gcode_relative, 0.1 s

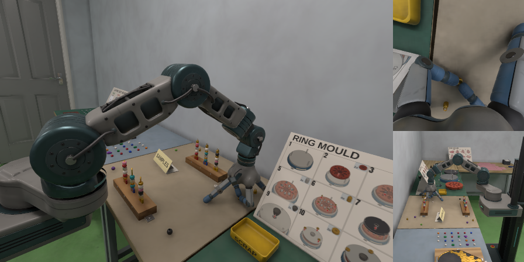R 602 -244 -8, 1 0 -100, 50 87 0, 7, tips 0 -12 128, 127 0 135, 0 14 128, -126 0 136. Base. Camera 80 -560 442, 64 71 -31, 76 -65 7

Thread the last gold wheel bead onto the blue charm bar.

G91 G1 X0.1 Y-0.6 Z1.7 A0.0 B0.0 C0.0 S0.0
